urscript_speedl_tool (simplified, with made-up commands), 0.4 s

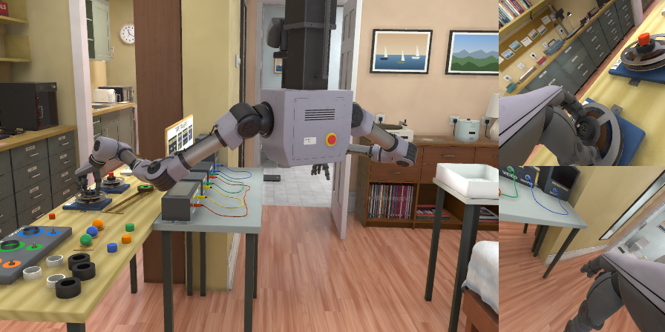R 368 503 2075, 0 100 0, -45 0 89, 96, tips 15 -12 123, 26 105 124, 5 106 125, -16 106 122, -40 102 103. L -644 492 1683, 0 100 0, 92 0 -40, 54, tips 14 -11 124, 23 -78 125, 5 -83 125, -11 -40 66, -27 -37 59. Base. Camera 555, 0 22 98, 100 -2 0

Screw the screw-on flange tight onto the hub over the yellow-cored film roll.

right: speedl(in_tool([0.000, 0.000, 0.000, 0.00, 0.00, 0.00]), a=5)
right: rq_move(0)
right: set_thumb([0.000, 0.000, 0.000])
right: set_index([0.000, 0.000, 0.000])
right: set_middle([0.000, 0.000, 0.000])
right: set_ring([0.000, 0.000, 0.000])
right: set_little([0.000, 0.000, 0.000])
left: speedl(in_tool([-0.016, -0.001, -0.028, 0.00, 0.00, -0.02]), a=5)
left: rq_move(140)
left: set_thumb([0.001, 0.003, 0.001])
left: set_index([-0.002, 0.000, 0.000])
left: set_middle([0.000, 0.008, 0.002])
left: set_ring([0.000, 0.000, 0.001])
left: set_little([0.001, 0.001, 0.004])
set_base([0.000, 0.000, 0.000])
